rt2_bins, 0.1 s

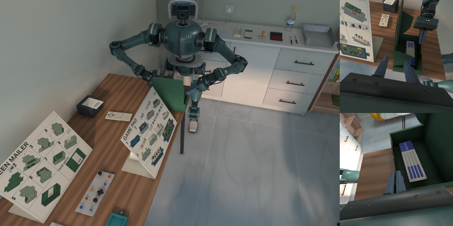R 444 -35 61, -2 77 -64, 100 3 0, 2. L 563 162 174, 8 -77 -63, -99 -2 -10, 42. Base. Camera 1690 354 1048, -71 -20 -68, -26 97 -1

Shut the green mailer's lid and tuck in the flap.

0 128 128 128 128 128 128 255 129 123 139 135 115 129 158 128 128 128
